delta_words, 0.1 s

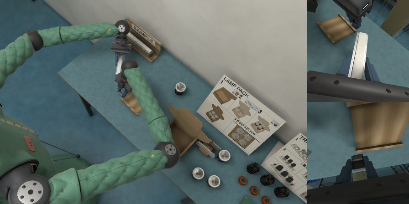R -111 1401 655, -24 93 -28, 76 0 -65, 31. L -127 1366 826, -7 69 -72, -99 1 10, 32. Base. Camera 1470, 5 92 39, 100 -5 0

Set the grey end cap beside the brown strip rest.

R left 30 near 11 tipnear 8 ccw 6 tipleft 6 close 31 L up 1 tipaway 0 close 32 B500500500
